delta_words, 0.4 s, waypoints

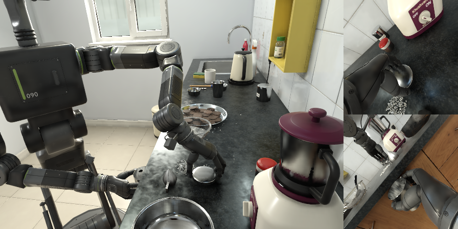R -138 557 654, 84 9 54, 54 0 -84, 68, tips 15 5 124, 20 88 125, 4 89 125, -13 89 121, -28 89 109. L 76 476 554, 2 100 0, -99 2 14, 72, tips 14 -2 124, 22 -89 125, 4 -89 125, -13 -82 121, -28 -84 109. Camera 1410, -3 42 91, 100 6 0

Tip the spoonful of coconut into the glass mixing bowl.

R right 0 close 15t501522499i500488500m501494499r500496500l500500500 L right 20 away 23 tipleft 1 close 15t502469498i499518499m500509499r500503499
